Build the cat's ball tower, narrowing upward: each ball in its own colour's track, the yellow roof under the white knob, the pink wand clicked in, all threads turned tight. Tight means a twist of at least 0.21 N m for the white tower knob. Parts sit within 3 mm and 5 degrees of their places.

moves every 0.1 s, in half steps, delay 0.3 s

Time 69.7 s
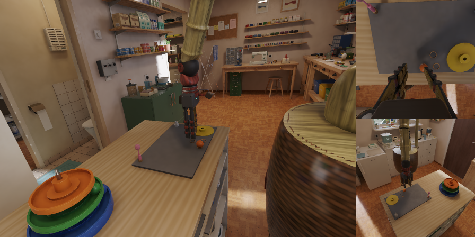C521 R510585426499600499539501592049e541425382

R505510497
hold
hold
R500496498
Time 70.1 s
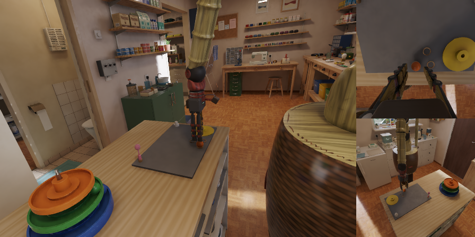C521 R515592430500600499539501592049e544430388

hold
hold
hold
hold
R499496496
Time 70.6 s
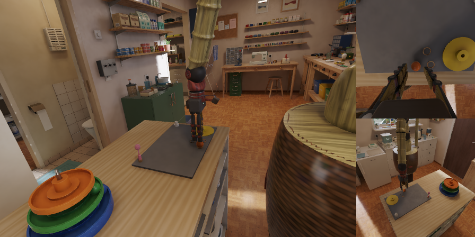C521 R515592430500600500539500592049e543431388

R497496495
hold
hold
hold
R502518498
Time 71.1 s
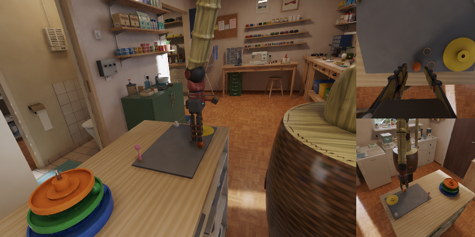C521 R515592430500600500539500592049e543431388

R502536498
R502538498
R500526500500500500475
R503518496
R503512496
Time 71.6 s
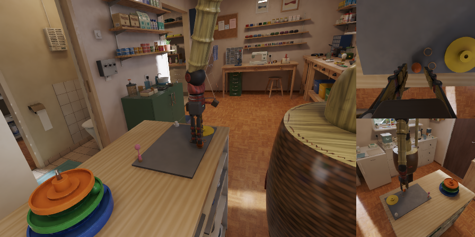C521 R515596430500600500539500592049e542434390

hold
R501500496
hold
hold
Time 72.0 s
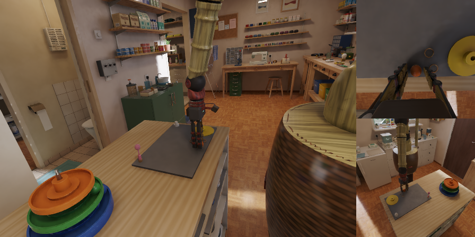C521 R515601430500600500539500592047e541438392

hold
hold
R489472486
R475448473
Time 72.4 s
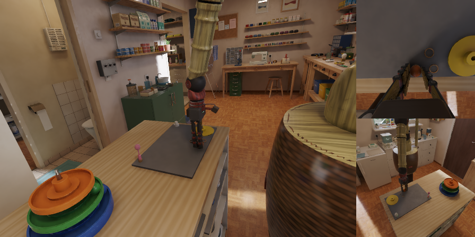C521 R515602430500600500539500592033e541438392

R453438458
R438446441500498500500
R427452435
R425458434
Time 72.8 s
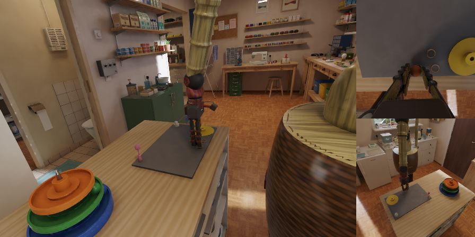C521 R512597428500600500539500592032e540434389

R425462434498498502500
R426464433
R426464433498498502500
R426466433500496500500
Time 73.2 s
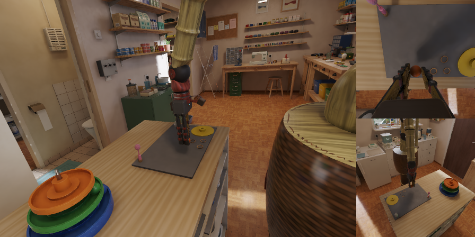C521 R497587415500600501538499593032e534426377

R426468433
R424470430498498502500
R424470432
R423470434498498502500
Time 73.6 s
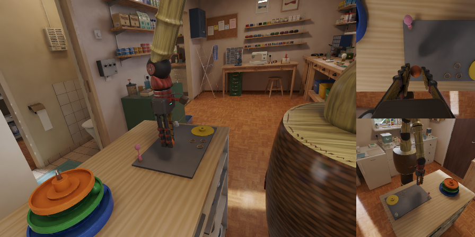C521 R481580400500600501536499593032e527422365

R423472434
R426474433500498502500
R426474433500498502500
R426476433498498502500
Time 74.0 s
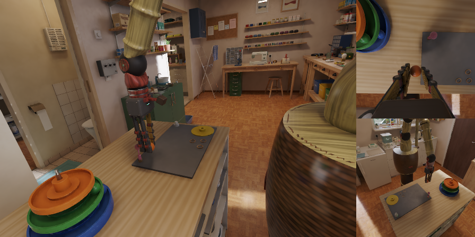C521 R464574385501600501535499594032e521421355

R424478432498498502500
R424480432500496502500
R426482433
R429486435
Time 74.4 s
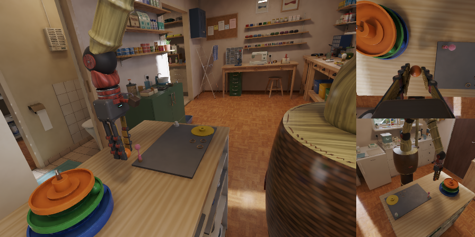C521 R447569370500600501533499594032e514422346

R438494443498498502500
R452500456
R472508474
R488512489
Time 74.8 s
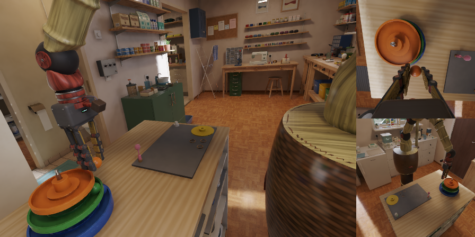C521 R430566355500600501532499595032e507426338

R498508498
hold
hold
R504496499
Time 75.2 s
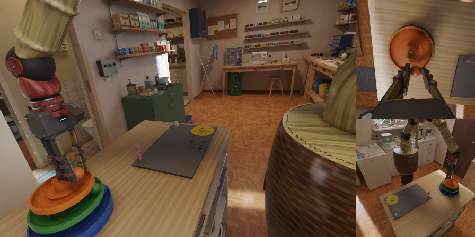C521 R422568348500600500531500595032e502431335

Re481506502
hold
hold
R504512501
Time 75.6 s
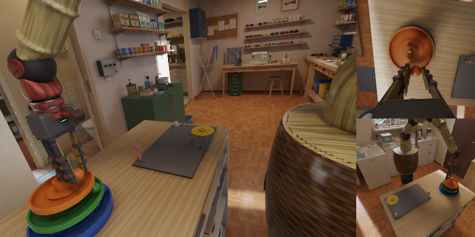C521 R422568348500600500531500595032e502431335

R506528499
R506530499
R502520500
R502512500
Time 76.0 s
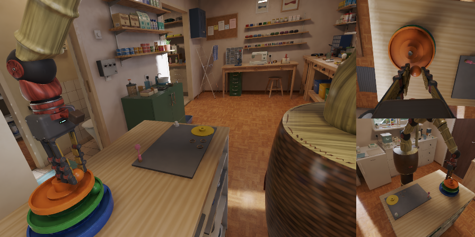C521 R421569348500600500531500595032e501431335

R504510501500500500515
hold
hold
hold
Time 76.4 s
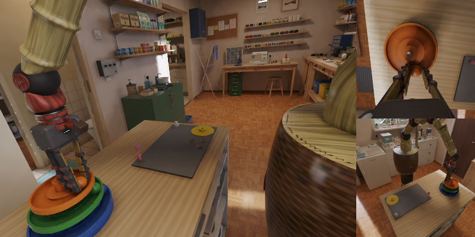C521 R422576347500600500531500595032e499435335

hold
hold
hold
hold
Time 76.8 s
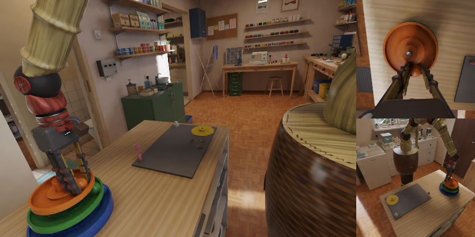C521 R422576348500600500531500595039e499435335

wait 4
R506496501
hold
R506496503
hold
hold
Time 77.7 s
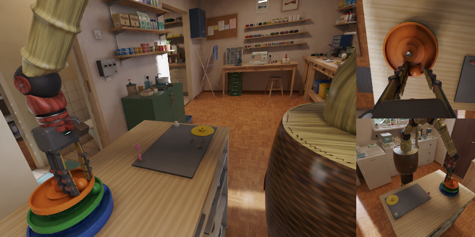C521 R422576348500600500531500595048e499435335

R506466503
R512436511
R533434539
R558456566
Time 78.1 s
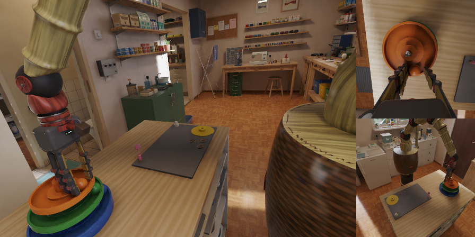C521 R422576348500600500531500595048e499435336

R569478583
R571490585
R571500583
R569502583
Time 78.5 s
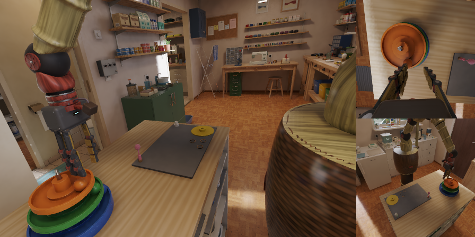C521 R429565356500600500531500595048e506426339

R571506583
R571506583
R571508583
R573510584502500498503
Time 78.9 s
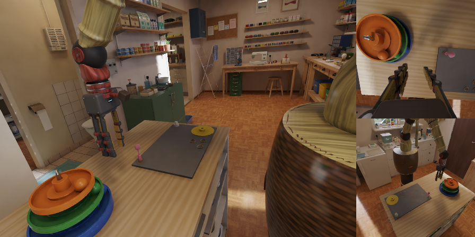C521 R444565374500600499531501595048e514421349

R571512583
R571512583
R569514583
R569516583500500500504
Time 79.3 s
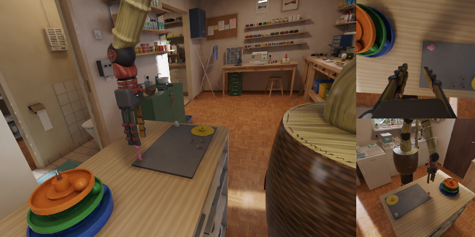C521 R459568392500600500531500595048e521420359

R570518581
R571518583
R570518581
R570518581
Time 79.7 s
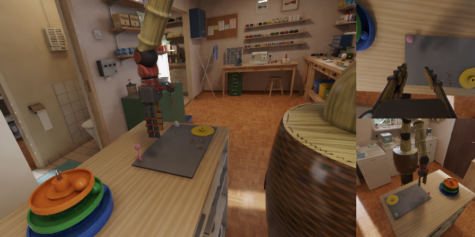C521 R474571411500600499531501595052e527422369

R570520581
R568522580502500500503
R568522580
R568522580
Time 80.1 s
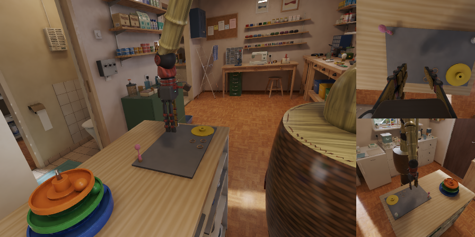C521 R489576429500600499531501595052e534425381

R566524578
R566526578
R565528576
R561530573
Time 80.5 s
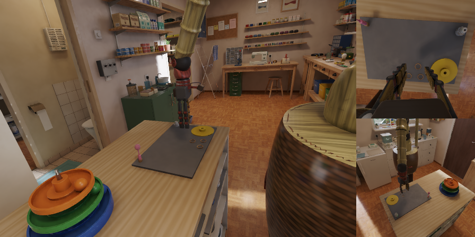C521 R504582447499600499531501595055e541431392

R553530561
R542528547
R525524527
R510518510
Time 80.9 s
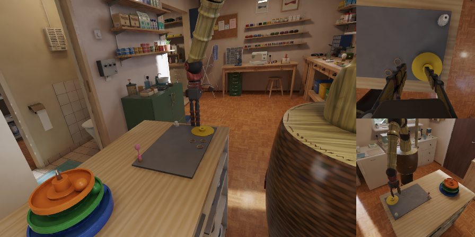C521 R518589464499600499531502595055e549440403

R502508500
hold
hold
hold
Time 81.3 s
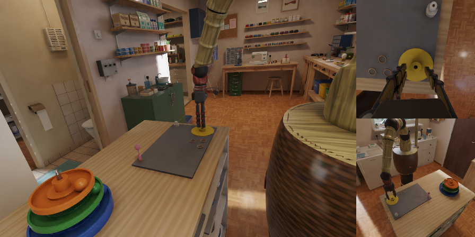C521 R524595472499600499531501595055e552446409

R500498498
hold
R501504496
R501518496
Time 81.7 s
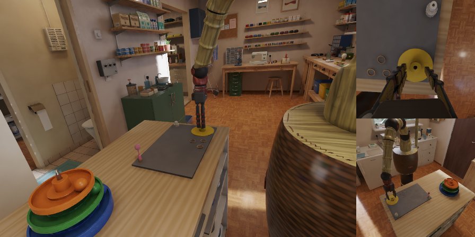C521 R524595472500600500531501595055e552446409

R503528496
R502524498
R500514498502500500473
R501510496
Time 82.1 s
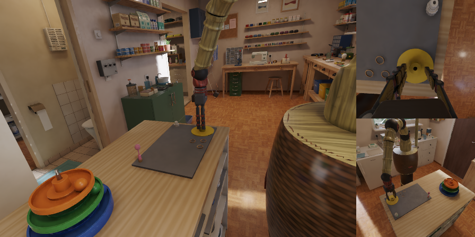C521 R524599472500600499531501595055e551448409

R501506496
hold
R500498498
hold
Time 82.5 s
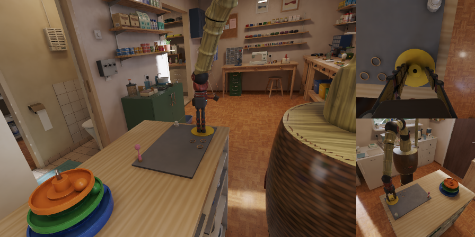C521 R524603472500600500531500595054e551451411

hold
hold
hold
hold
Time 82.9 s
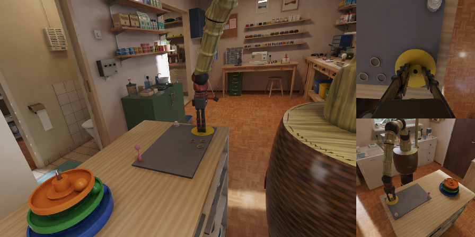C521 R524603472500600500531500595038e551452411

R489472484
R476448469500498500500
R456438453500494498500
R444448434498490500500
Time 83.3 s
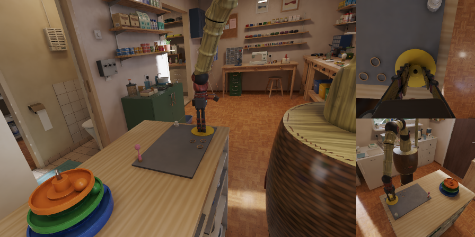C521 R524603472500600500531500595037e551452411

R433454428500488500500
R431458427500486500500
R433460426498486500500
R433462426498486502500
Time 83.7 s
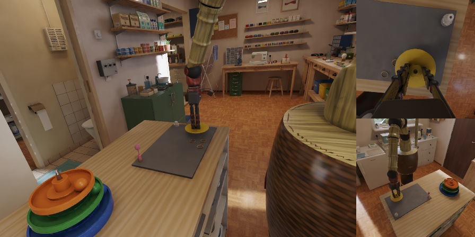C521 R514592460500600501525499597037e546442403

R433464426498486502500
R433464424498488500500
R431466423498488500500
R429466425500486502500
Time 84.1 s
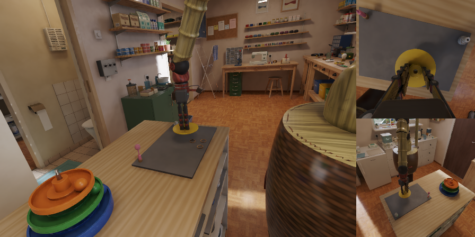C521 R499584445500600501515499599037e539433392

R429468425500486502500
R431466425498486502500
R431468423498486500500
R431468425500486500500
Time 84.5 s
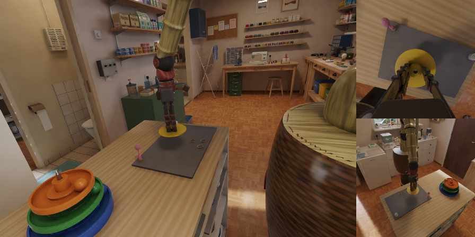C521 R483577429500600501505499600037e532428381

R431470425500486502500
R431472425498486502500
R431472425498486502500
R431472427498486502500
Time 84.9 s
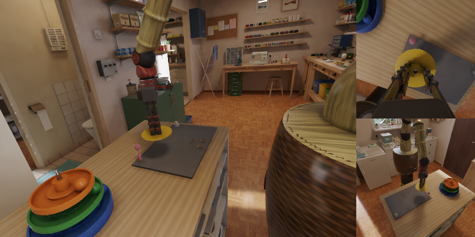C521 R468571412500600501495499600037e525424370

R433472426498486500500
R431472425500488500500
R431472425500486502500
R433474426498486502500
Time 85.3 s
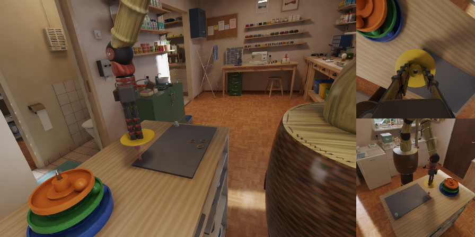C521 R452565396500600500484500599037e519422360

R433476428498486502500
R433476428500486502500
R431476425500486502500
R431480423498486502500
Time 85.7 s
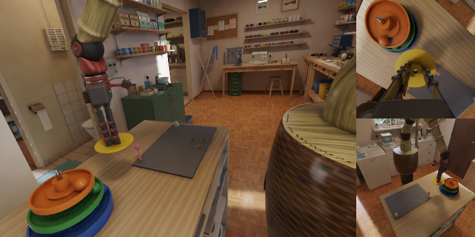C521 R436560379501600500474500597037e513423351

R433480426498486502500
R436486431500488502500
R443490438500490502500
R457498451500492502500
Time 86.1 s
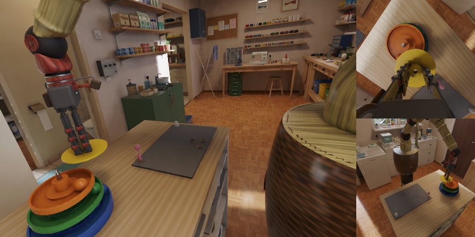C521 R421556362501600500464500593037e506426343

R475504471
R491510486
R498506498
hold
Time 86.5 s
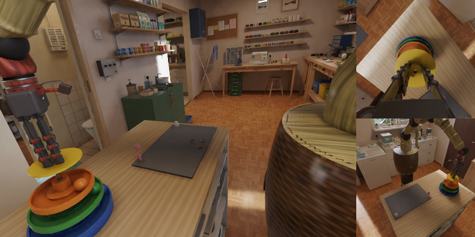C521 R409556350500600501457500590037e499431336

R504496501
hold
hold
hold
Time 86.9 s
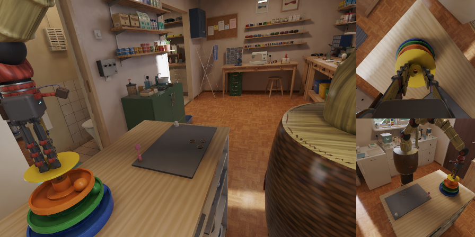C521 R408557349500600500457500590037e498433335

R504506501
R504518501
R506524501
R504522501
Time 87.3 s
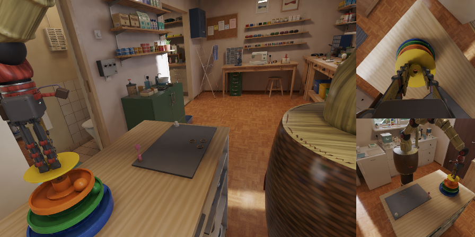C521 R408558349499600500457500590037e498433335

R504522501
R504522501
R504520501
R504514501
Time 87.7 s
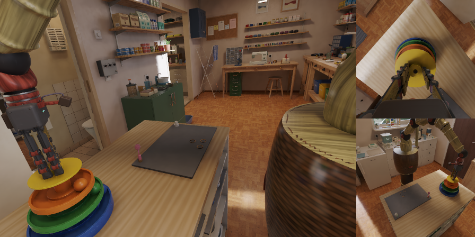C521 R408563349500600500457500591037e496436335

R504506501
hold
hold
R504496501500500500517
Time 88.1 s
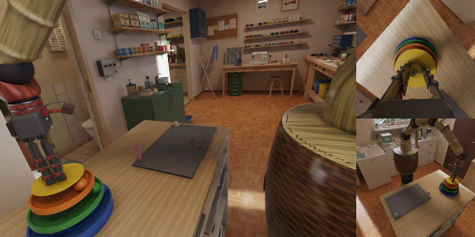C521 R408568349500600500457500591037e495439336

hold
hold
hold
hold
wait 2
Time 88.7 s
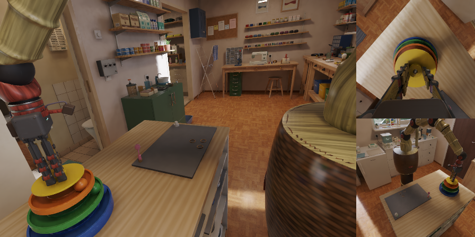C521 R408568349500600500457500591037e495439336

hold
hold
hold
R504464503
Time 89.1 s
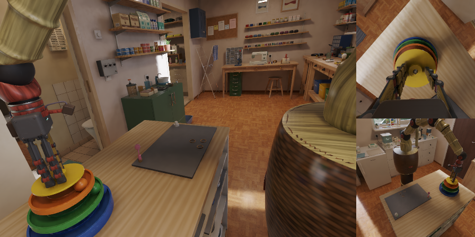C521 R408568349500600500457500591054e495439336

R508432510
R521422537500498500500
R542440567498496500500
R550462589498492500500
R553482596500492498500
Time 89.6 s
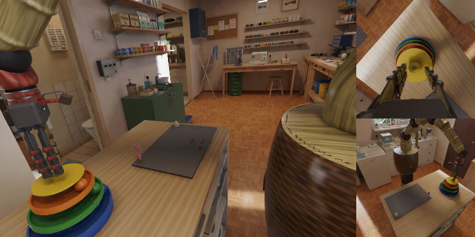C521 R409560351499600500457499590054e497435336

R553496596500492498500
R551502593500490500500
R553504594502490500500
R555508596502492498497
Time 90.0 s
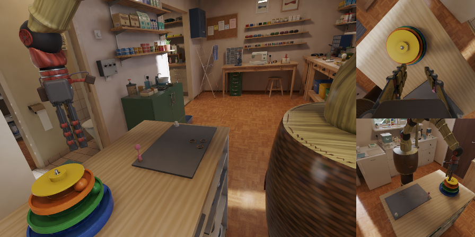C521 R419553370500600500453500588054e504427344

R557512597500492498500
R555514596500492500500
R553516594502492500500
R553516594502490500497
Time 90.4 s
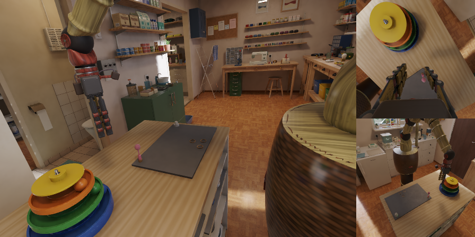C521 R430555391500600500446500584054e510426354

R553518594502490500500
R553520594502492500500
R553522594502492500500
R553522594502492500497
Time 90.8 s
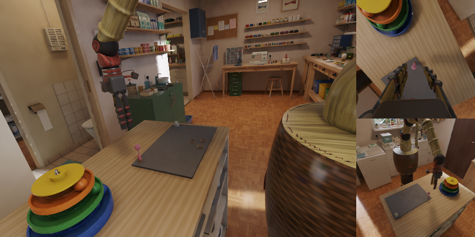C521 R441560412500600499441500580050e514428365

R553522594500492500500
R551522592500492500500
R551526592502492500500
R551526592502492498500
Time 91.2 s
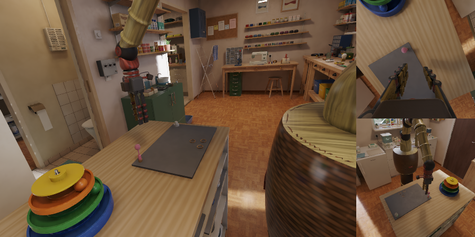C521 R452565432500600499436500576047e518433377

R552528590502492498500
R550528589502490500497
R552530590502490500497
R550530589502492500500
